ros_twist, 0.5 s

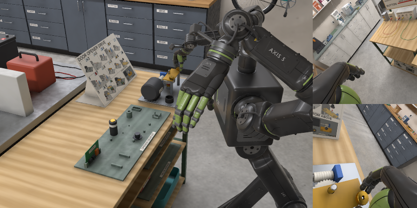R 184 -687 126, 2 1 -100, 32 -95 0, 31, tips 16 23 124, 23 70 125, 6 70 125, -10 42 59, -22 41 53. L 268 415 508, 0 1 -100, -77 -64 -1, 96, tips 15 12 123, 21 -106 124, 4 -106 125, -13 -107 122, -28 -104 102. Base. Camera 385 1085 939, -3 -86 -51, -100 5 -1

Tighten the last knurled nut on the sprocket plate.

right_twist: {linear: {x: -0.002, y: -0.003, z: 0.001}, angular: {x: -0.04, y: 0.00, z: 1.23}}
right_gripper: {position: 0.032}
right_thumb: {thumb_x: 0.000, thumb_y: 0.000, thumb_z: 0.000}
right_index: {index_x: 0.002, index_y: 0.001, index_z: 0.000}
right_middle: {middle_x: 0.000, middle_y: 0.002, middle_z: 0.000}
right_ring: {ring_x: 0.000, ring_y: -0.001, ring_z: 0.009}
right_little: {little_x: -0.001, little_y: -0.002, little_z: 0.007}
left_twist: {linear: {x: 0.002, y: 0.000, z: 0.000}, angular: {x: 0.00, y: 0.00, z: 0.00}}
left_gripper: {position: 0.096}
left_thumb: {thumb_x: 0.000, thumb_y: 0.000, thumb_z: 0.000}
left_index: {index_x: 0.000, index_y: 0.000, index_z: 0.000}
left_middle: {middle_x: 0.000, middle_y: 0.000, middle_z: 0.000}
left_ring: {ring_x: 0.000, ring_y: 0.000, ring_z: 0.000}
left_little: {little_x: 0.000, little_y: 0.000, little_z: 0.000}
cmd_vel: {linear: {x: 0.000, y: 0.000}, angular: {z: 0.000}}
